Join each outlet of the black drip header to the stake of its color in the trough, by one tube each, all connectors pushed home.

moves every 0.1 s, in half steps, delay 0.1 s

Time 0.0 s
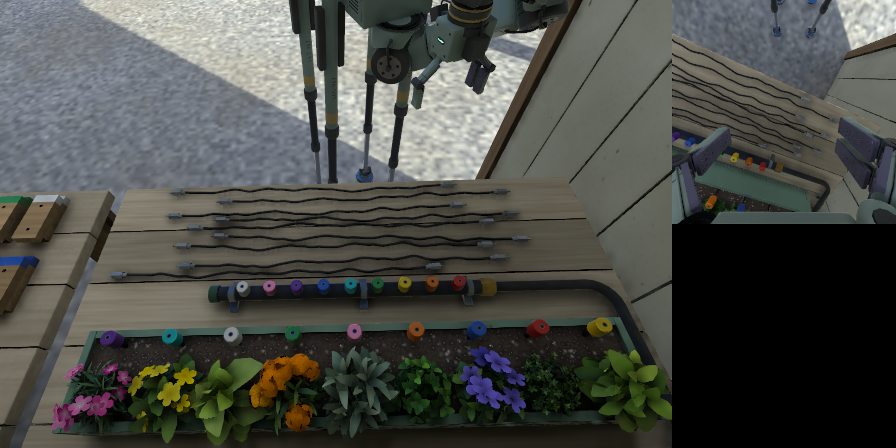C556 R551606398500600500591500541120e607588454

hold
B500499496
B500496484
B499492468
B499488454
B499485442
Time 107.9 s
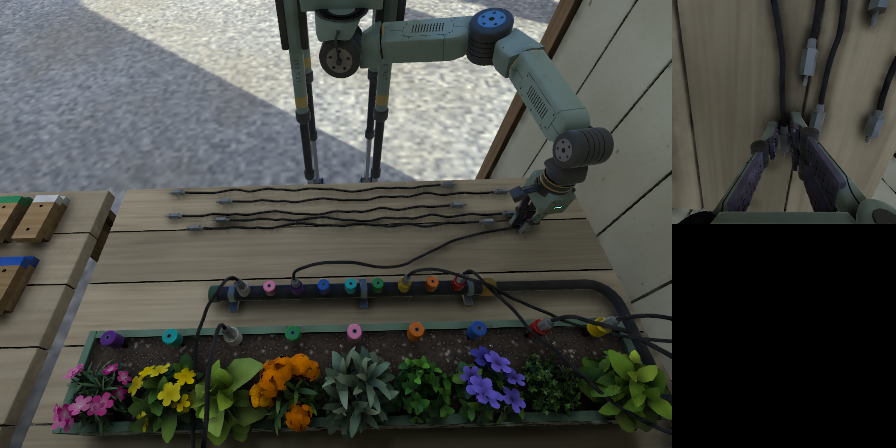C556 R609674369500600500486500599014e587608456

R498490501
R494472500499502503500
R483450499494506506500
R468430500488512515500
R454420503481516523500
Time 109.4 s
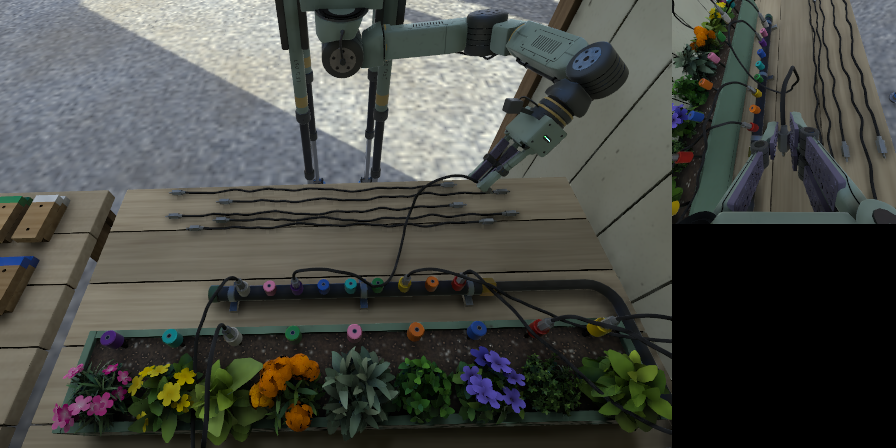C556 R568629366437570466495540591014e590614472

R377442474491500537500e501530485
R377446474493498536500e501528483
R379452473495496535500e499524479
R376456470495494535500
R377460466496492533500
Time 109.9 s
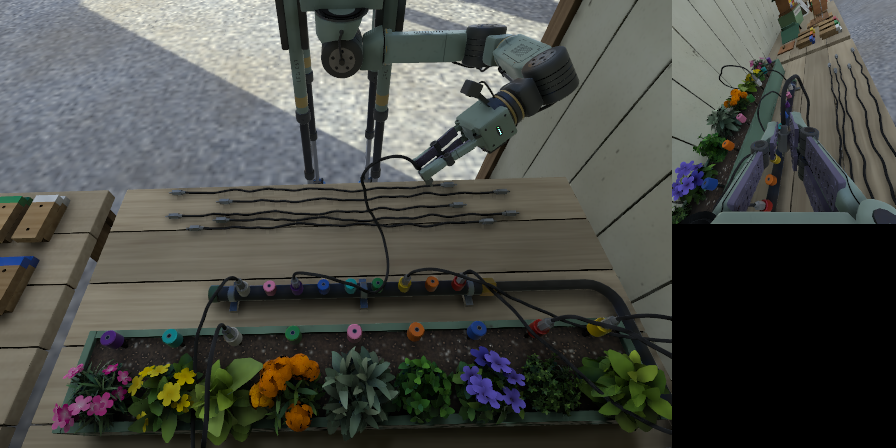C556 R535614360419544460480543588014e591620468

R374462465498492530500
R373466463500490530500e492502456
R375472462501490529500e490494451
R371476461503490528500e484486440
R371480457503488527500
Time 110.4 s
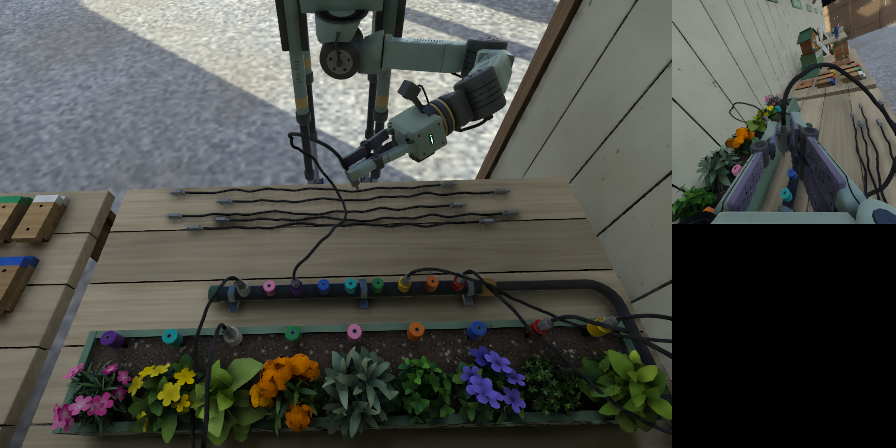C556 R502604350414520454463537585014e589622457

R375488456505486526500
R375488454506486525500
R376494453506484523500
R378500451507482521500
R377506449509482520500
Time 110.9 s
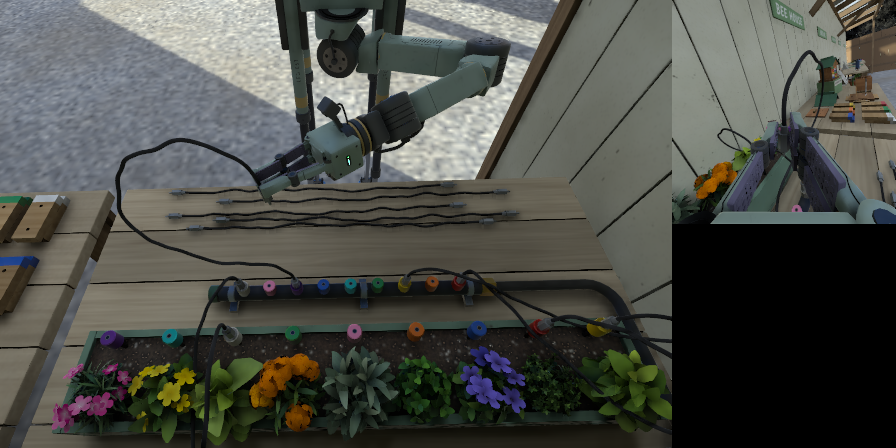C556 R469600338417503445446522582014e581611437

R383512447508480518500
R384518444508478516500e389414415
R387524441509476514500e384450413
R388530437510474511500e384494408
R391540433510470509500e383532404
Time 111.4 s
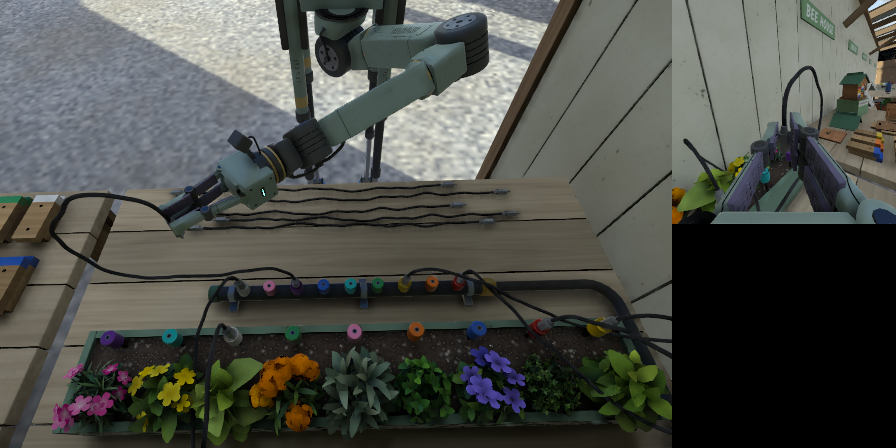C556 R437603324428495431431506572014e556591415

R398552431510466505500e374540414
R405562433510464503500
R419566437508462499500
R436562443505462496500
R455556454502466493500
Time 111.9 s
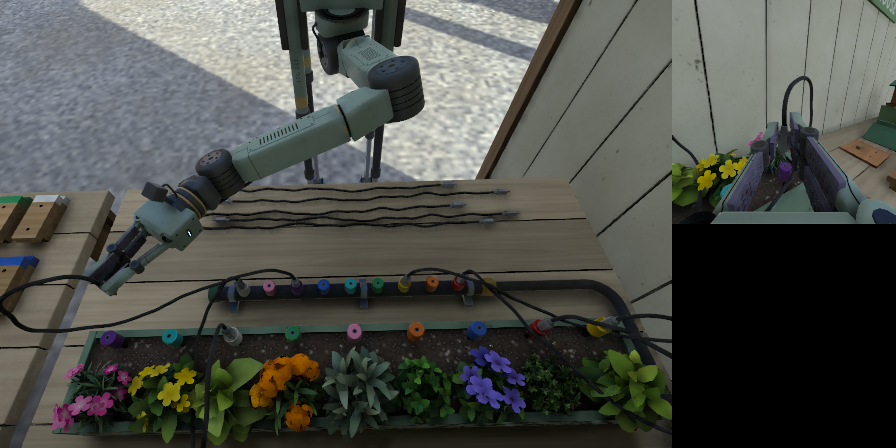C556 R411616305452498412412496548014e522599394

R469546466500474494500
R481536475499482496500
R489524480499490498500
R494516489499496498500
R499506496
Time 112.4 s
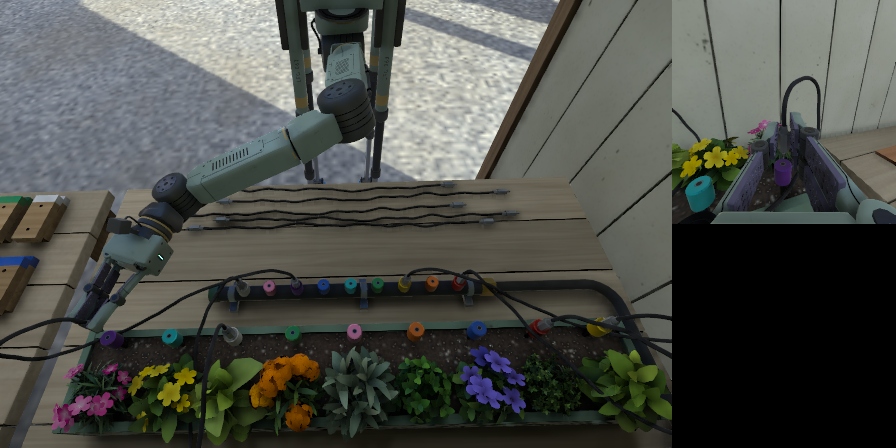C556 R403628296471500404404500529014e502607389

R499502498
hold
hold
hold
R501506497
R501512496
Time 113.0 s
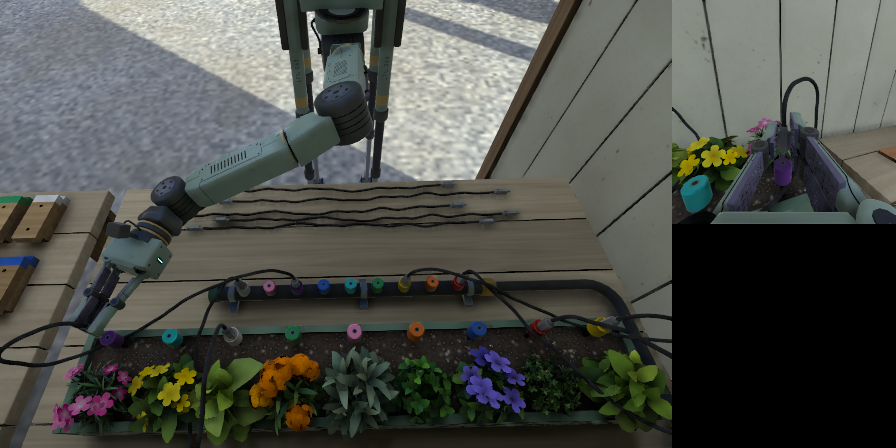C556 R403629296471500404404500529014e501607389

R501516496
R500520500
R500522500
R500522500
R499532498
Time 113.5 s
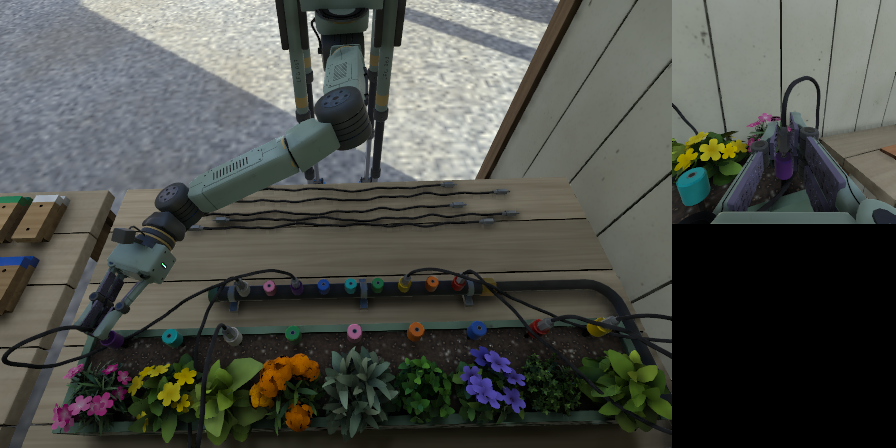C556 R403632295471499404404500529014e501610389

R499540498
R499542496
R499552496
R501560496e495516497
R501566496e497512499
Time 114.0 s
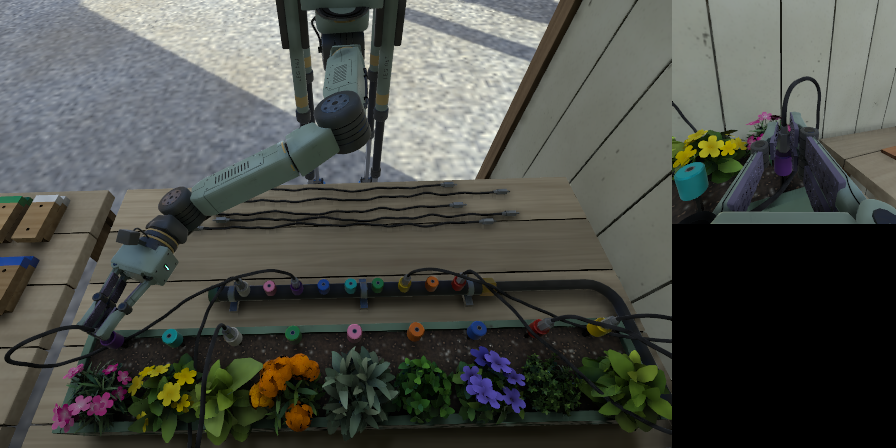C556 R403634296471496404404500529014e500613388

hold
hold
R499538496
R499522496
R499506496
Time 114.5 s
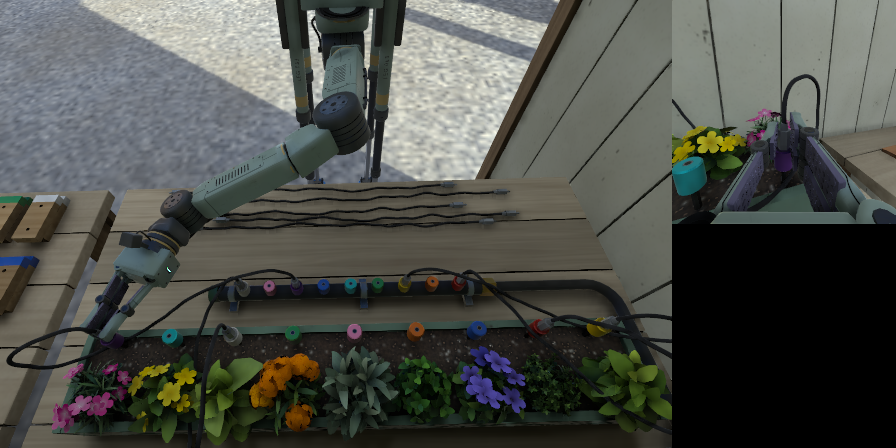C556 R403635295472496404404500529014e500614388

R501494497
R501490497
hold
hold
R501498502
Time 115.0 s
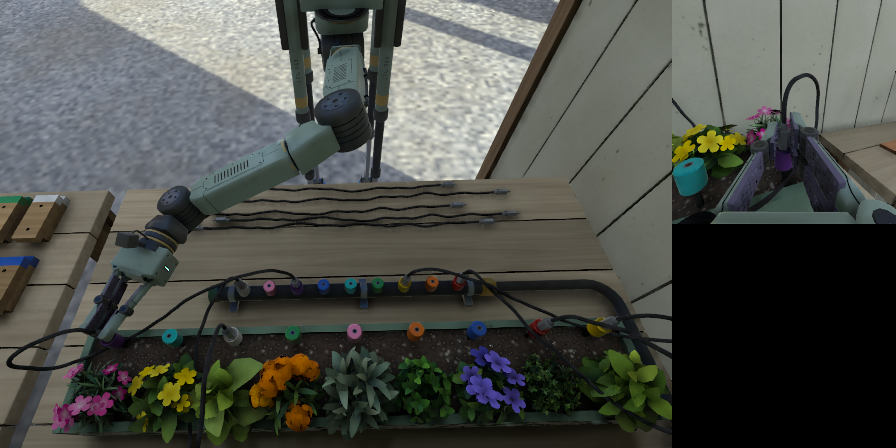C556 R403635295471501404404500529014e501611388

hold
R501498502500500500500
hold
hold
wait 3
R501498502500500500510
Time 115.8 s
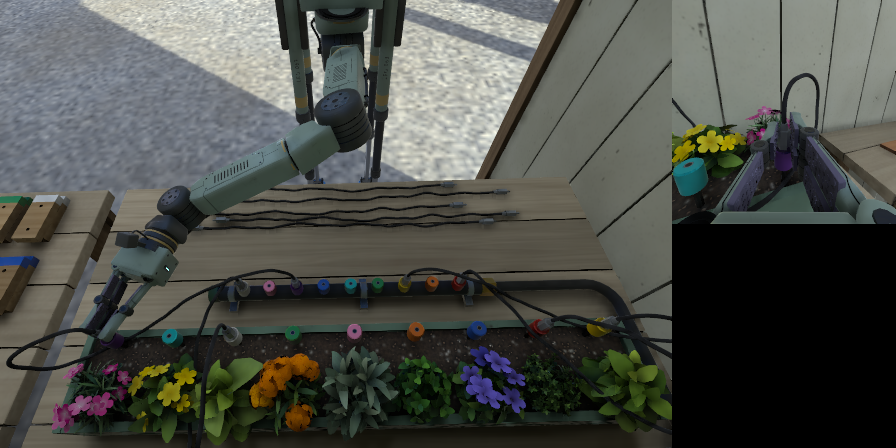C556 R403635295471501404404500529014e501611388

hold
hold
R500504500
R501500502
R504486513502500506500
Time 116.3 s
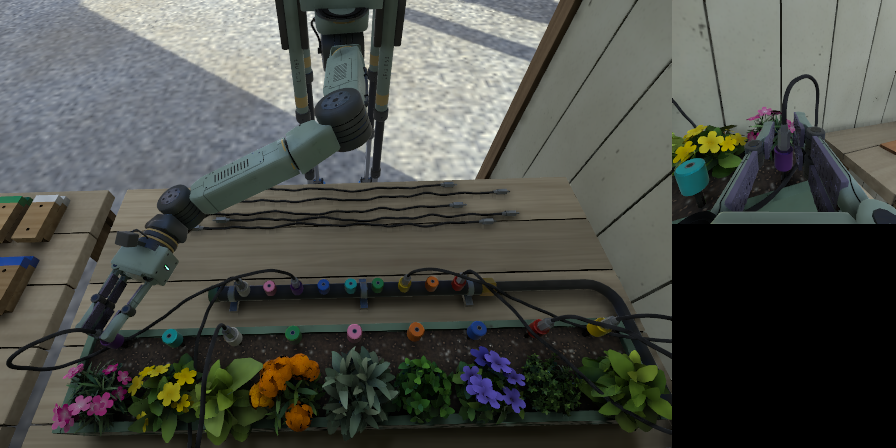C556 R403635296471501404404500529024e501611388

R509466527506500513500
R514446535513502525500
R513426540521504537500
R515406537532504546500e547458514
R511390532539502548500e537450517
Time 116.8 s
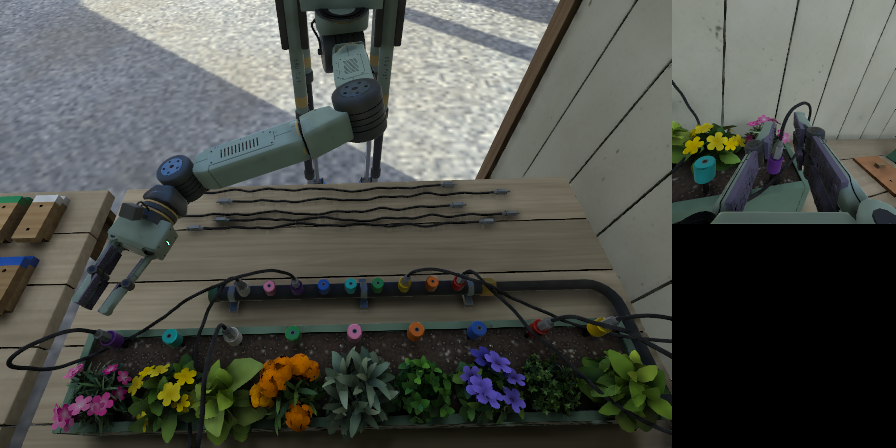C556 R406621304469506405408475529024e509606390

R505386528543498545500e518448517
R500392530546496542500e503458514
R497410535546492537500e487482504
R497428541549488532500e475488502
R495450553551486527500e468478505
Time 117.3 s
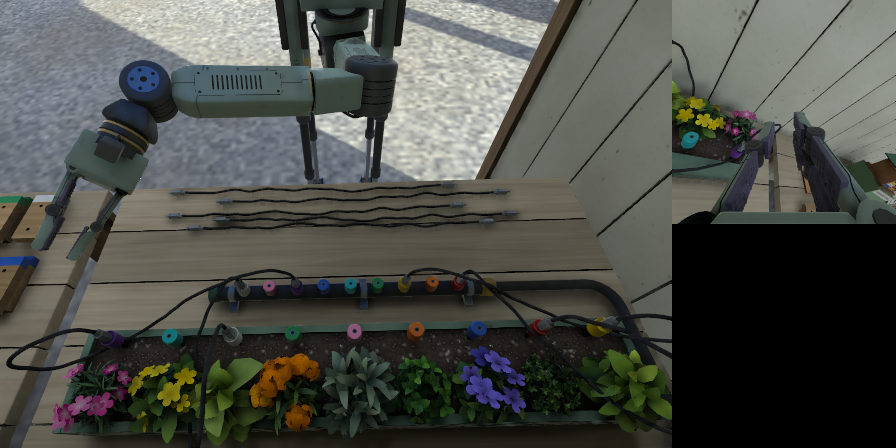C556 R407593313466531411426433505024e513595393

R492476564549482521500
R492500577551478519500e458494500
R494524582549476515500e456512494
R494548589551474512500e462514494
R496566594549472509500e465512495
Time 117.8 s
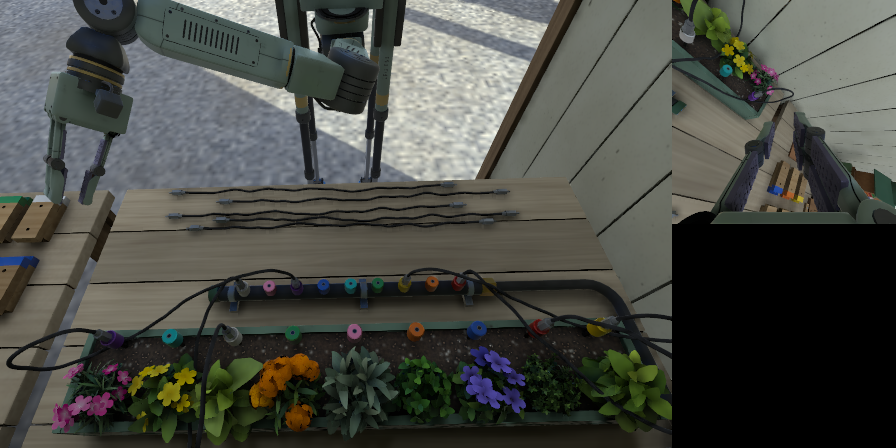C556 R405592332471563428443428460024e503593393

R499582597548470505500e478510497
R501596597547468501500e480516496
R504604592546466499500e480526492
R505610585546466499500e489522493
R509614575546464497500e496518495
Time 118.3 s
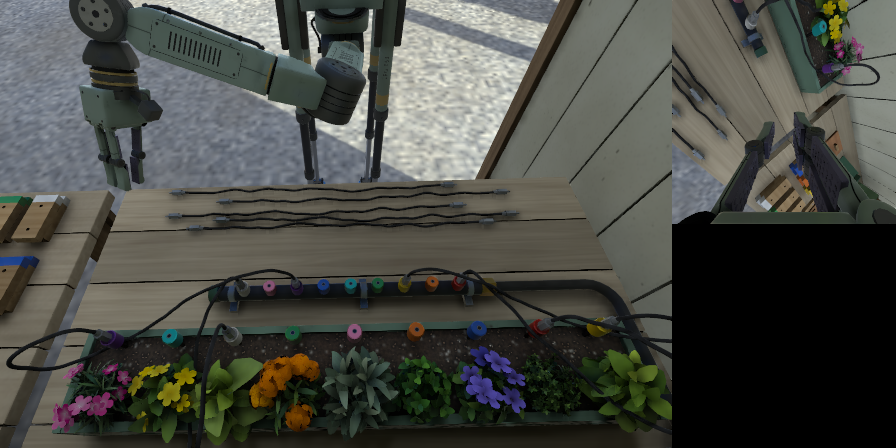C556 R405615358485588455463453420024e497597392

R514614565545464495500e499512496
R515606550542464494500e503516495
R517590530539466495500e504528492
R515572514532472495500e500524494
R515554501526478495500e503512497
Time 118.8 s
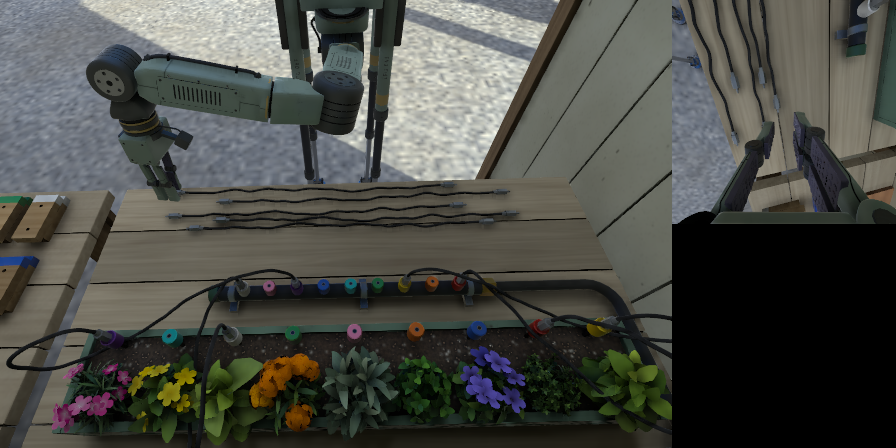C556 R408641372497599488491488401024e497602390

R513538496518484498500e508510497
R512528492512490498500e503512497
R508518493
R504508494
hold
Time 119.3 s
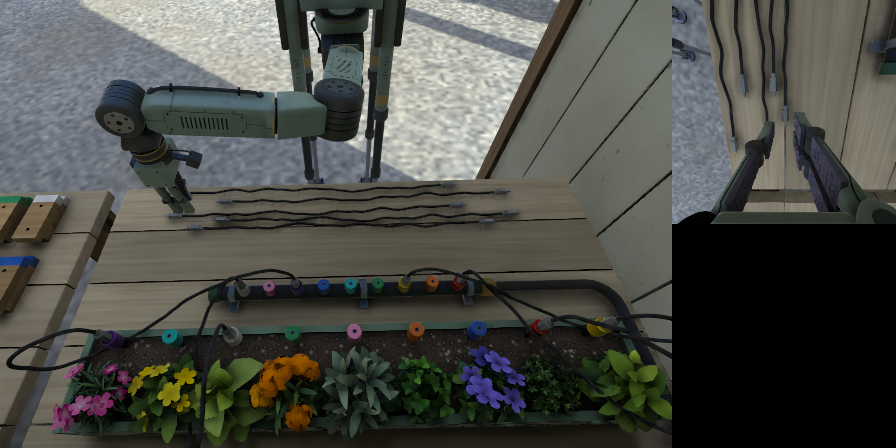C556 R411649370500600500501500400024e498605390

hold
R500504500
R500526500
R501554497
R501572497
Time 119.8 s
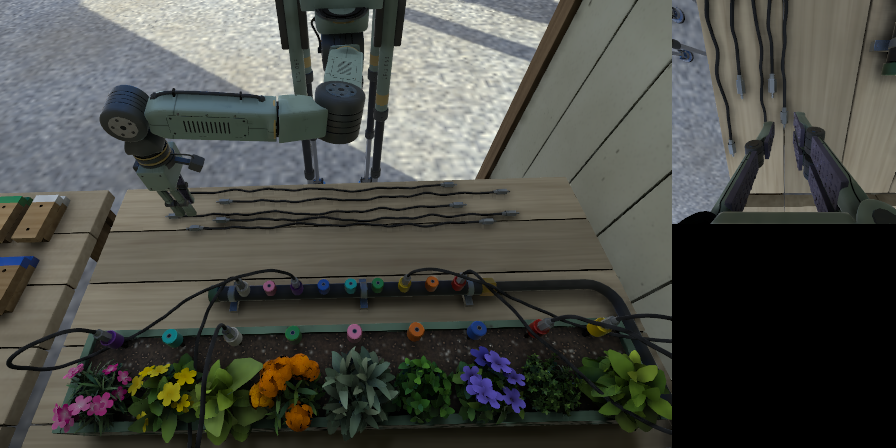C556 R412653370500600500501500400024e498607389

R501578497e509532495
R502568499
R502554499
R500540500
R498526501
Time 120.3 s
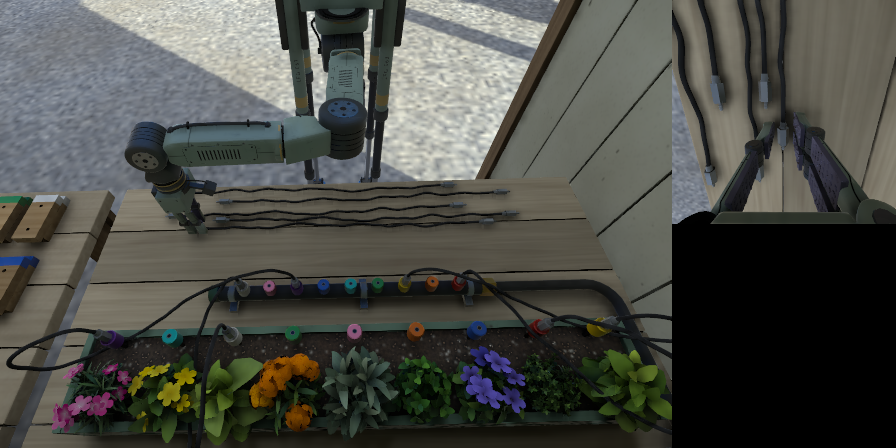C556 R412670370500600500501500400024e500616388

R500516500
R500508500
hold
hold
R500500500500500500476
hold
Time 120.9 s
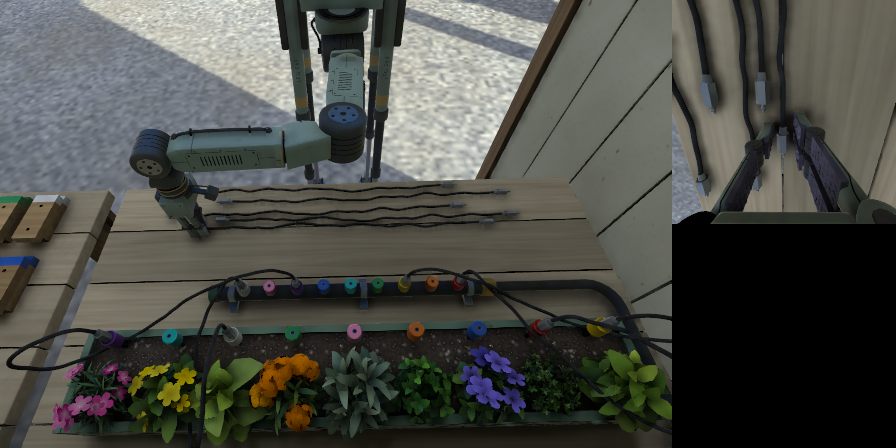C556 R412674370500600500501500400024e500618388

hold
hold
hold
hold
hold
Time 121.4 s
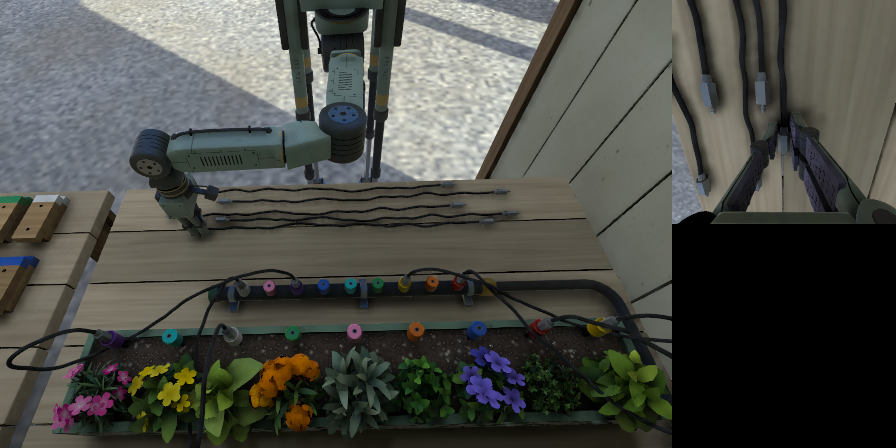C556 R412674369500600500501500400014e500618388

hold
R500496500
R504480501500502500500
R510462503497506497500
R522450507489516491500e510458505
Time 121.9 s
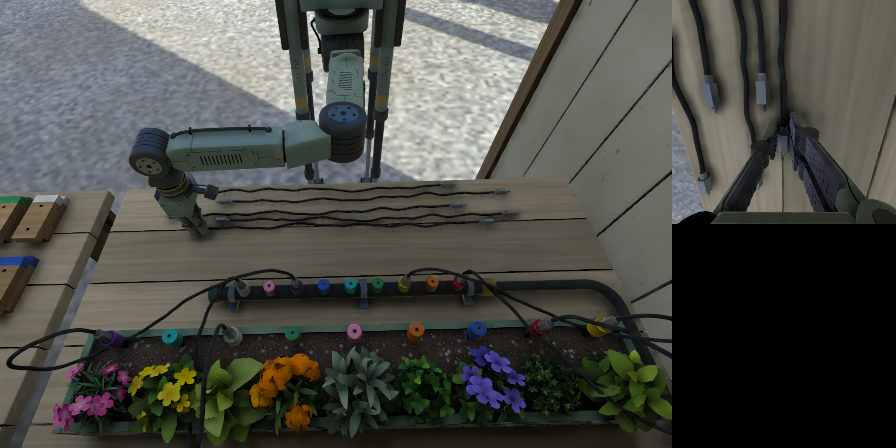C556 R412672370500600500501500400014e500617388

R535444511480526484500e513444508
R555442513473534477500e525434513
R573444515470538474500
R591450513468536473500
R604456507465534472500
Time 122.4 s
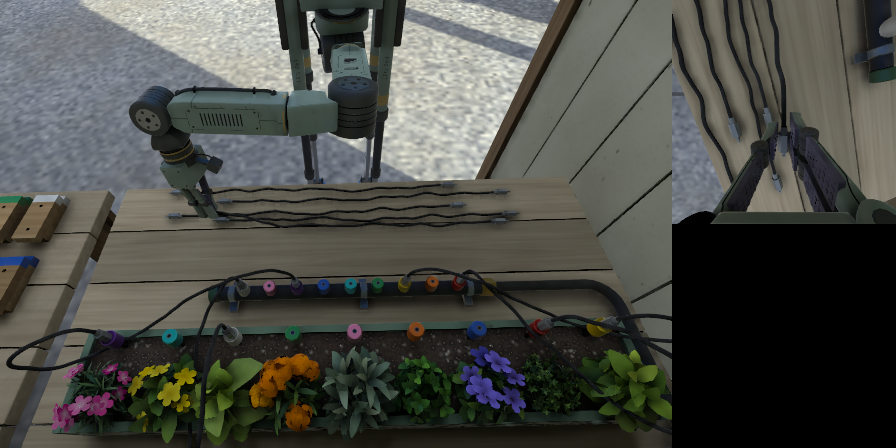C556 R422659372511598482478484404014e507603390

R611464498464530470500e577440533
R612470487464528470500e576446538
R614474474464526468500e580450543
R605480462466524467500e572458543
R597486450466522467500e565482535
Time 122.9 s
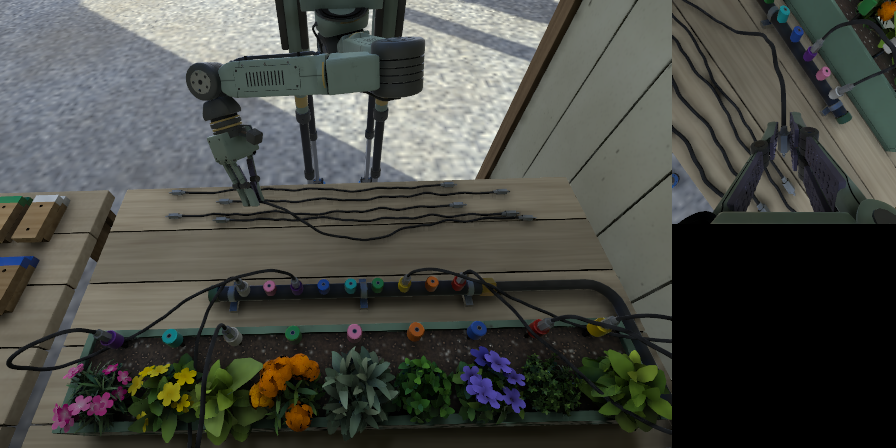C556 R453648371525578442442465427014e528588400

R591490439465520465500e561504526
R582494430464520463500e553514520
R575496422464520462500e548520516
R563500419466518461500e536530507
R551506419468518460500e528534501
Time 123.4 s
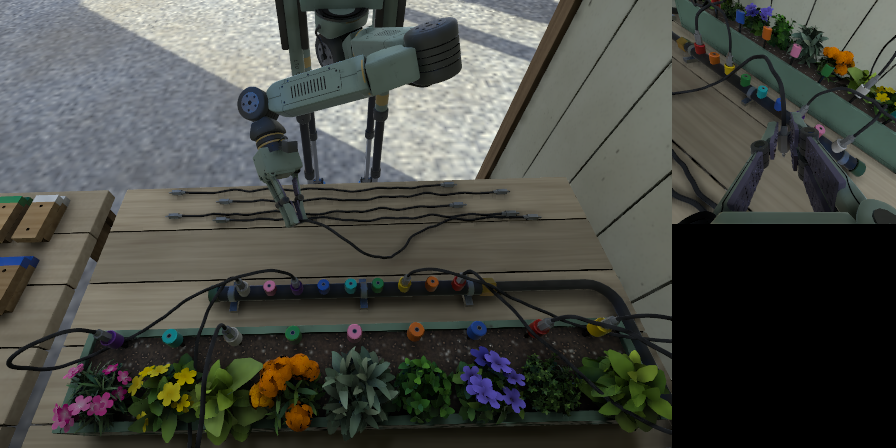C556 R475645356531549419420467450014e544588407

R538510424469516460500e517534494
R529512429472514461500e507534489
R517514444476512466500e502532487
R511514456482510472500e494526487
R506512466487508479500e492516490
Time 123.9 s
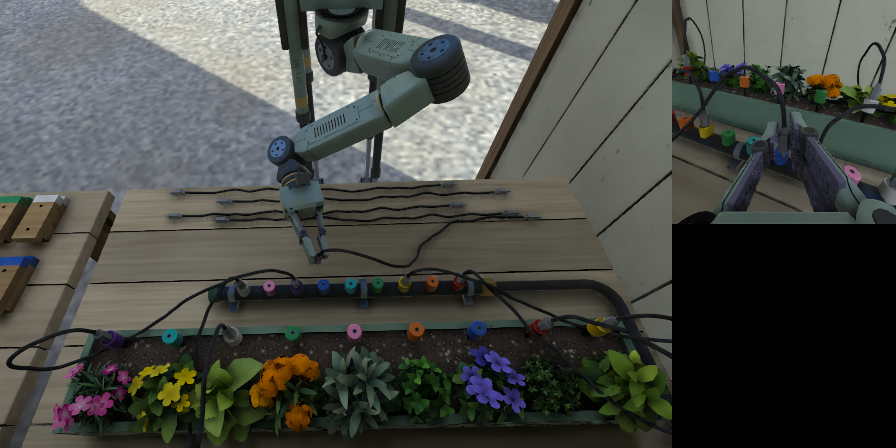C556 R487648335529510405405491470014e547597405

R504512473491506486500e497520492
R502510482496502493500e507524496
R503506490e510522499
Re506512500
hold
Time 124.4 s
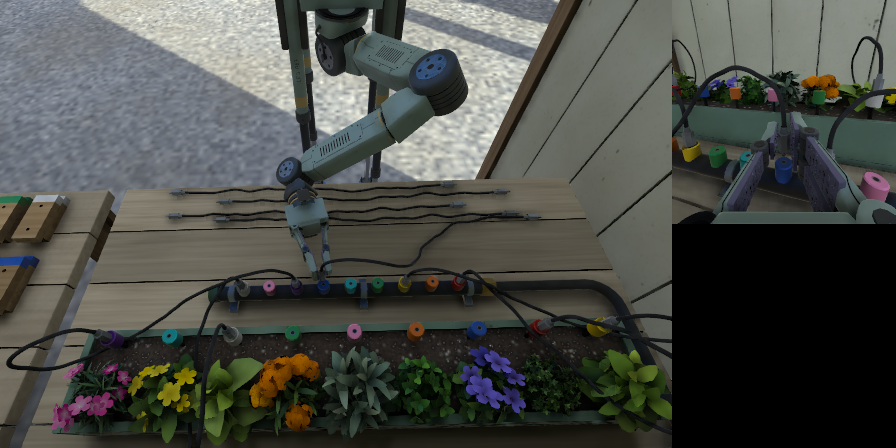C556 R489650329526500403403500474014e548603404

hold
hold
hold
hold
R501504496
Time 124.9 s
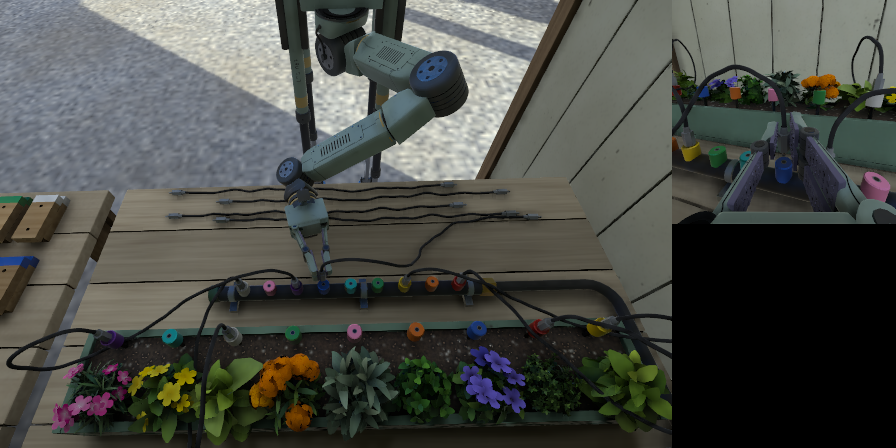C556 R489650329526500403403500474014e548603404

R502510493
R500516494
R499520498
R500522500
R500520500
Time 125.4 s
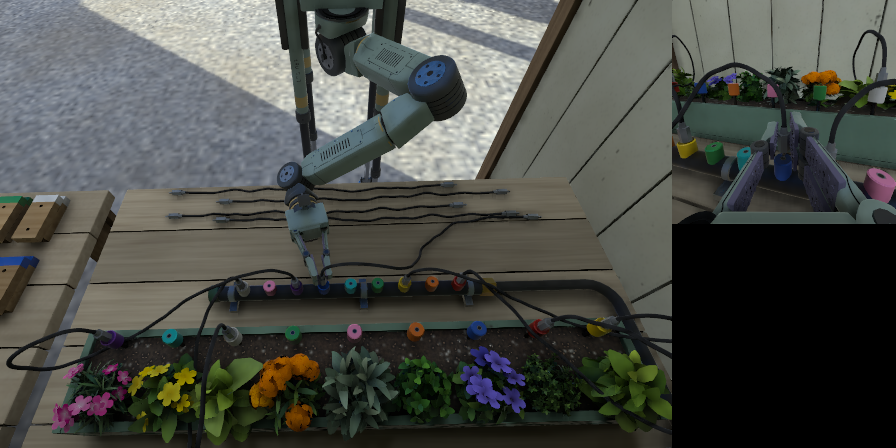C556 R489653328526500403403500474014e548605403

R500528500
R500538500
R499540498
R501546497
R501546497
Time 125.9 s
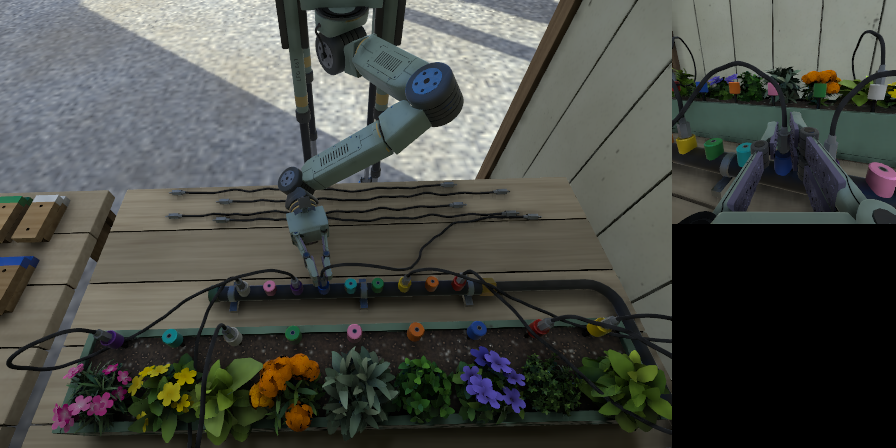C556 R489655328526496404404499474014e546608401

hold
R500528500
R500514500
R500502500
R500494500
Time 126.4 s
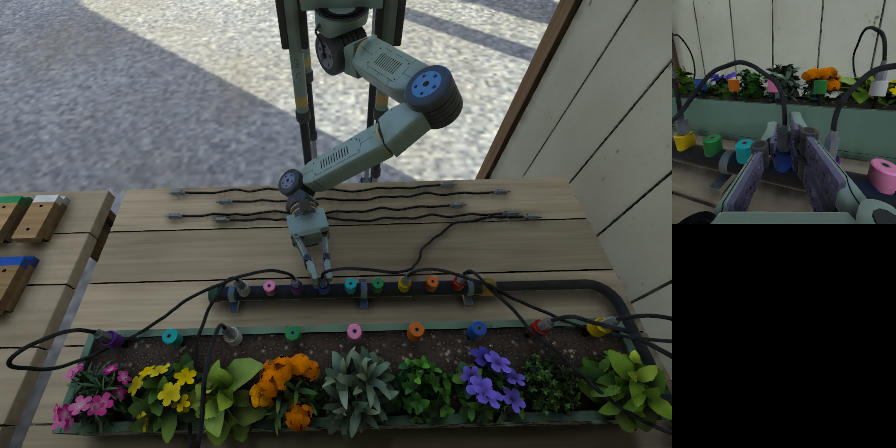C556 R489657328526497404403499474014e547609401

R500492500
hold
hold
R500498500500500500500
hold
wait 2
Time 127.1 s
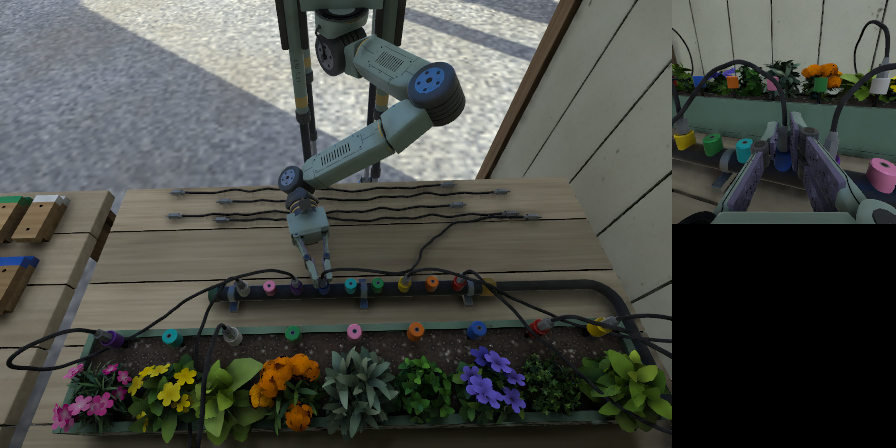C556 R489657328526501403403499474014e548608402

R501498502500500500510
hold
hold
R500504500
R499502503500502500500
R496492512502506499500
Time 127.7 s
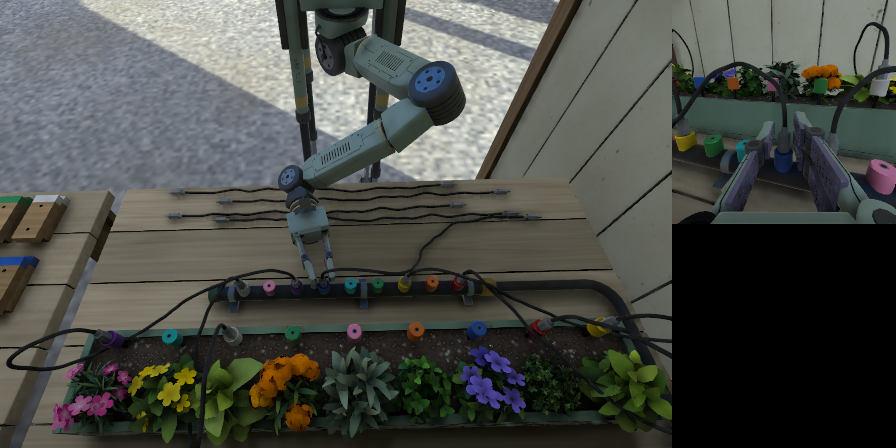C556 R489656328526501403403499474024e548607402

R495486523504512501500
R494488527510522505500
R498490530515532506500e572476564
R498490537515542506500e595494588
R497488541512546504500e600496603
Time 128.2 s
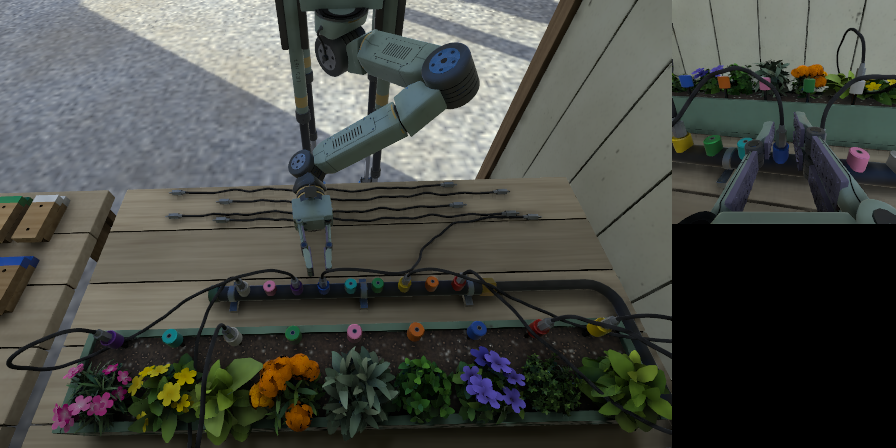C556 R488654333513506401401498486024e557602411

R499488540509546501500e580476604
R503490541508548497500e557452605
R510494541504546494500e545456603
R517496538504544492500e546480605
R523498537501542491500e548508604
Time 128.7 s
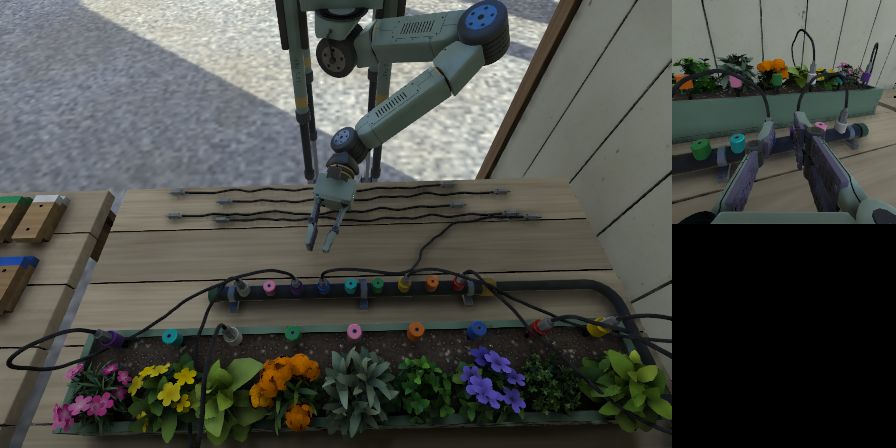C556 R488651344473516405404497527024e576594438

R529496535499538490500e547530602
R534496531498536488500e544554599
R539498529497534484500e542580598
R543498526496532482500
R546496524496530482500
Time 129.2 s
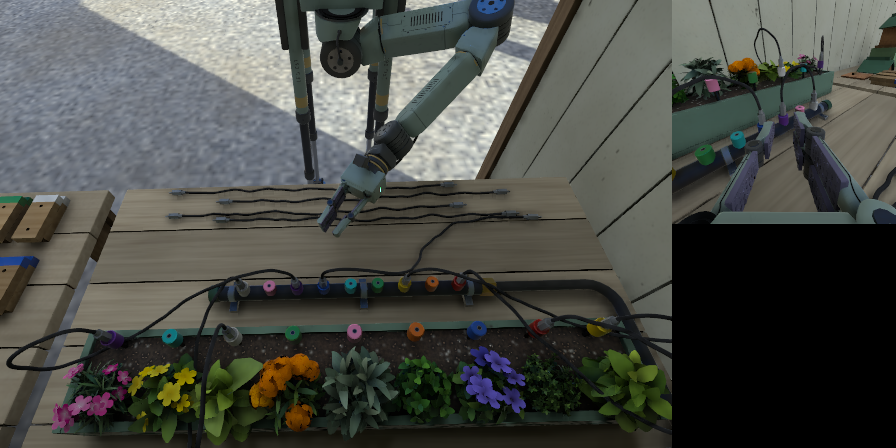C556 R496650354441521422421508561024e588604465

R553496524496528482500
R559496524495528480500
R567496524494528477500
R579496526495530472500e496542525
R590494529495532468500e499508515
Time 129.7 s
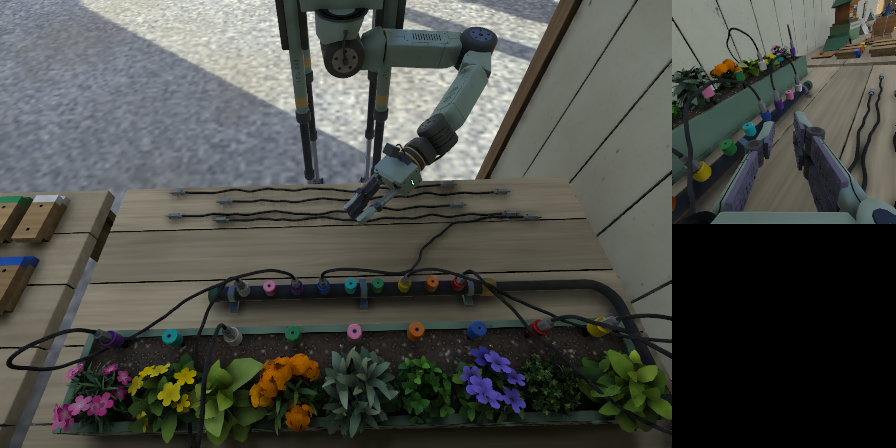C556 R511649361428531438443524579024e591632482

R605492530496532463500
R617490528499532460500
R625490527502530457500
R626492523504526454500
R627492520504522454500e500428481
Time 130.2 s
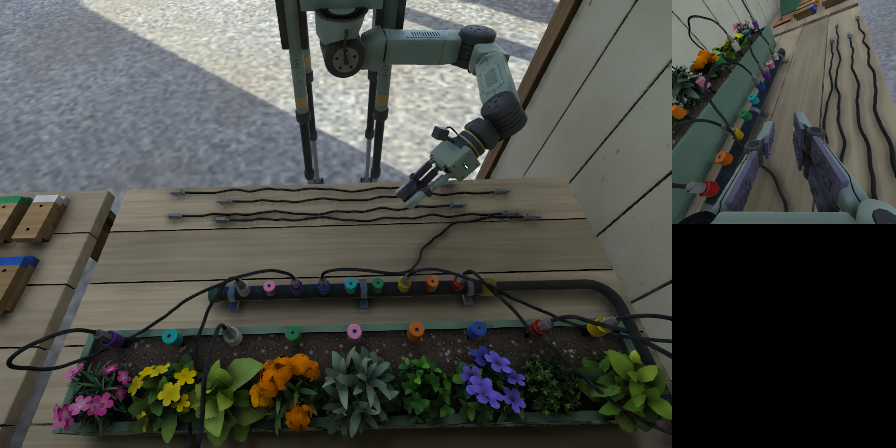C556 R540647369428555459479539590024e591628484

R628492518507518453500e497422478
R628492516509514453500e494428477
R628496511514510453500e490428472
R628498509517506452500
R625500506519502451500
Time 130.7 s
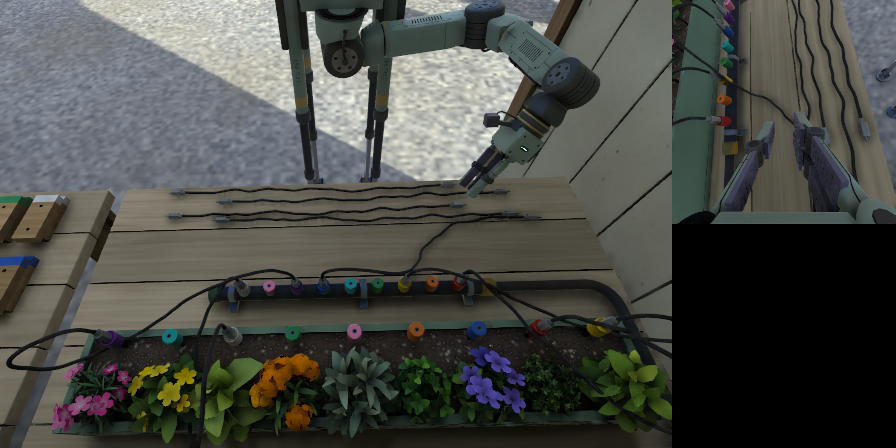C556 R575645375452584474509534594024e590610479

R619502502520496453500
R608506499522490459500
R587510496522486465500
R568512494519484470500
R550510492515486476500
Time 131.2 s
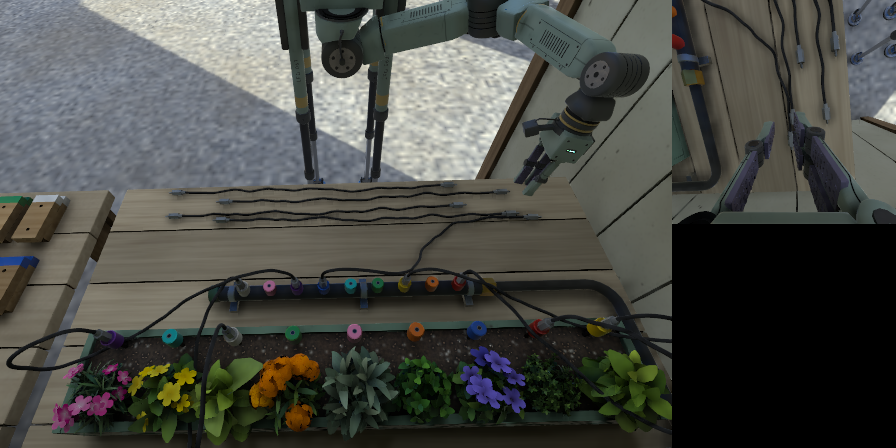C556 R605647377487599491513510599024e587598468

R535510492511488484500
R523510494507490489500
R513508494
R507504496
hold
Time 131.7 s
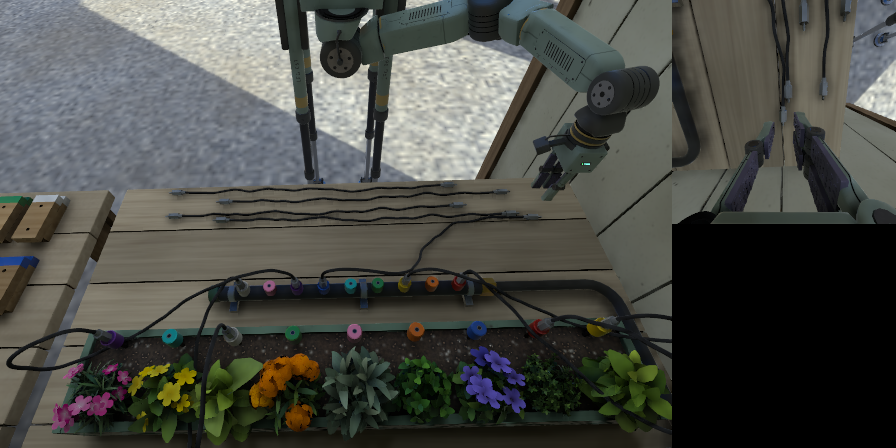C556 R614649376500600500503500600024e585596461

hold
R500500500
hold
R502510499
R508534497
R514560497
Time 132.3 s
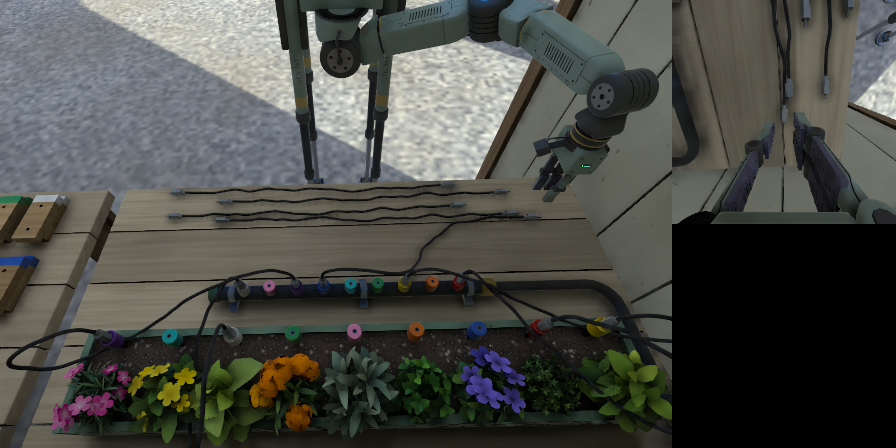C556 R614651375500600500504500600024e585597461

R516576497500502500500
R512576498
R505566496
R501550496
R499526490
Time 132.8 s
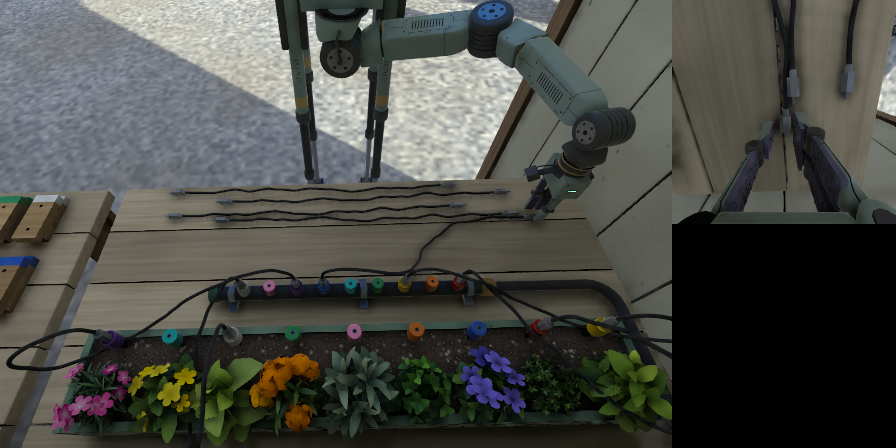C556 R617670374500600500505500600024e587606460

R499510485
R501502483
R501502485
R499502485
R498506488
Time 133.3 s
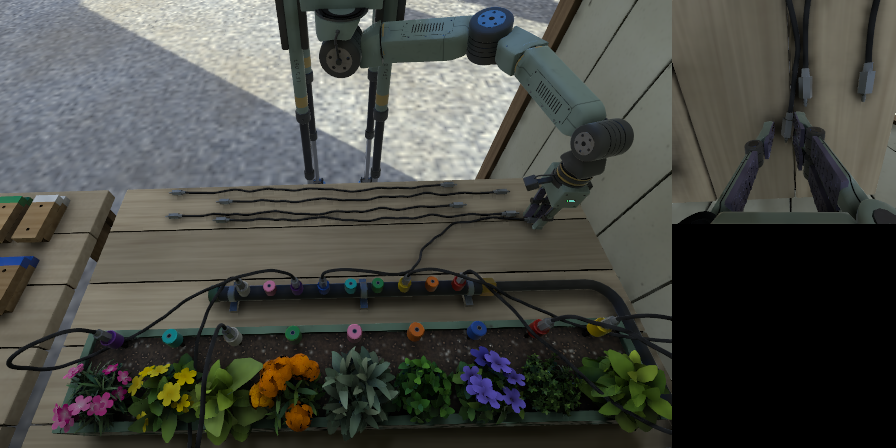C556 R617672371500600500505500600024e587608456

R499510492
R497512499
R492510503
R487506504
R482502504
